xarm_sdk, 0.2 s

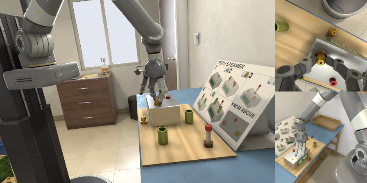R 576 45 940, 0 0 -100, -53 85 0, 18, tips 0 -23 176, 30 116 165, 0 19 178, -30 116 164. Base. Camera 612 -682 1179, -16 95 -26, 98 14 -11
arm.set_servo_cartesian([576.2, 44.7, 940.2, 179.9, -0.1, -148.0])
arm.set_gripper_position(102)
arm.move_thumb(0.0, -22.7, 175.6)
arm.move_index(30.3, 115.7, 164.7)
arm.move_middle(0.0, 18.9, 177.5)
arm.move_ring(-30.3, 115.8, 163.7)
base.move(0.0, 0.0, 0.0)

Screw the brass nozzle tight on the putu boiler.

arm.set_servo_cartesian([576.4, 45.8, 941.3, 179.9, -0.1, -174.0])
arm.set_gripper_position(19)
arm.move_thumb(0.0, 4.7, 162.9)
arm.move_index(30.3, 108.7, 169.7)
arm.move_middle(0.0, -21.1, 155.5)
arm.move_ring(-30.3, 107.8, 168.7)
base.move(0.1, 0.0, 0.0)
